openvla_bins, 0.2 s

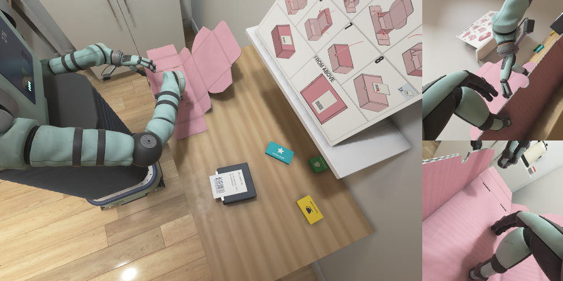R -138 -225 908, 13 35 93, -19 -91 37, 71, tips 12 -2 105, 18 81 105, 3 81 105. L -262 -292 872, 64 33 70, -77 20 61, 38, tips 13 -12 105, 18 -63 105, 3 -63 105. Base. Camera 1506, 1 -39 -92

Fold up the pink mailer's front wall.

128 128 128 128 128 128 178 129 128 127 128 128 128 128 128 128 145 122 131 128 128 128 62 128 127 128 128 128 128 128 128 128 128 128 128
